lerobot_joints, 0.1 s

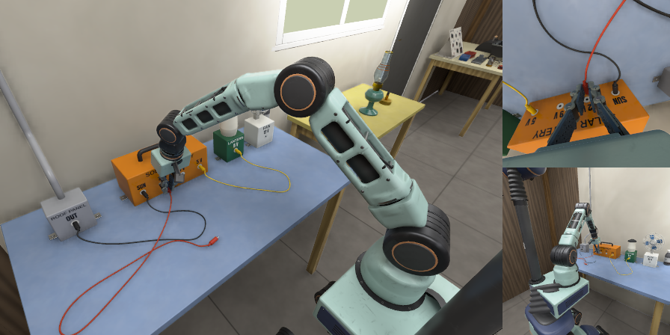R joints -19 44 6 80 -17 38 32, 659 239 68, 34 3 -94, -6 100 1, 11. Torso joints 238. Base. Camera -9 479 680, 59 -53 -61, -64 -77 6
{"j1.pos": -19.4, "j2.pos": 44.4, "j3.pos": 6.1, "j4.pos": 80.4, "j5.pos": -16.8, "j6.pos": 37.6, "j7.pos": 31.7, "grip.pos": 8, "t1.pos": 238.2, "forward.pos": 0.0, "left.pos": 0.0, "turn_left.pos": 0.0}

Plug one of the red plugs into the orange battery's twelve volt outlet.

{"j1.pos": -18.0, "j2.pos": 46.0, "j3.pos": 6.9, "j4.pos": 77.6, "j5.pos": -16.4, "j6.pos": 39.2, "j7.pos": 29.5, "grip.pos": 0, "t1.pos": 238.2, "forward.pos": 0.1, "left.pos": 0.0, "turn_left.pos": 0.0}
